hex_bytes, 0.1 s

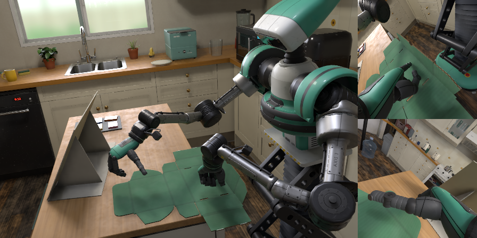R -246 583 905, -15 98 -13, -85 -19 -50, 17, tips 114 6 69, 19 38 111, 5 39 107, -10 40 109, -28 59 109. L 78 639 845, 0 97 -23, 7 -23 -97, 0, tips 38 -83 86, 27 -142 99, 5 -41 64, -10 -38 58, -26 -36 55. Base. Camera 1516, -3 39 92, 100 8 0

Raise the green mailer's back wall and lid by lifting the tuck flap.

7C28F38937C87C4853D4D8008008008037EE7E5800800800800800800800800800800800800800800800FFF800800800800800800800800800800800800800800800800800800
